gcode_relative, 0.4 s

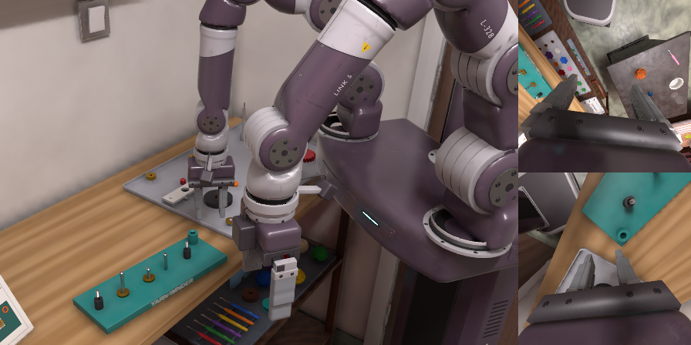R 330 -259 80, 0 0 -100, 98 -20 0, 39. L 378 169 233, 0 0 -100, 0 100 0, 94. Base. Camera 623 717 743, -33 -81 -48, -93 36 5

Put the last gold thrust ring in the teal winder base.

T1 G91 G1 X-51.5 Y-36.1 Z-28.2 A0.1 B0.0 C0.8 S38.9
T2 G91 G1 X0.0 Y-0.6 Z0.1
